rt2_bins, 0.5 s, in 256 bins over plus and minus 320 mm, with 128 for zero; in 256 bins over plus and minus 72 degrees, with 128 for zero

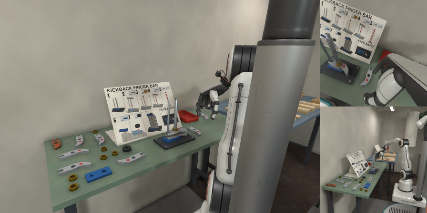R 466 -334 122, -14 27 -95, 99 -3 -15, 53, tips 21 15 177, 22 117 178, 9 62 105, -14 57 94, -31 56 84. Base. Camera -156 380 451, 79 -53 -30, -55 -84 2

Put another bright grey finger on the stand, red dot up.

0 127 123 111 127 129 132 156 128 128 128 128 128 128 128 128 128 128 128 128 128 128 128 128 128 128
